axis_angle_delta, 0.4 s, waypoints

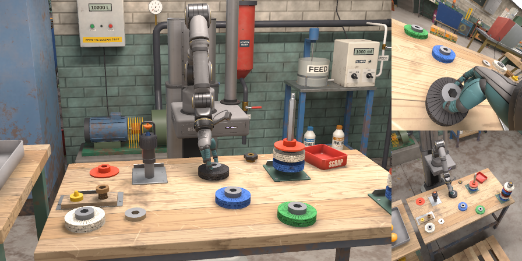R 483 -12 41, 15 28 -95, 89 -46 0, 29, tips 13 10 105, 13 65 105, 5 37 60. Base. Camera 1749 -235 559, -95 13 -30, 13 99 0

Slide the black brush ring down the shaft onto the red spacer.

position: 0.3 2.6 8.7; rotation: -0.01 -0.02 1.00 4.3; gripper: 1.3; thumb: 0.1 1.8 -0.3; index: 0.2 -1.7 -0.4; middle: 0.0 0.0 -0.5
base: 0.0 0.0 0.0
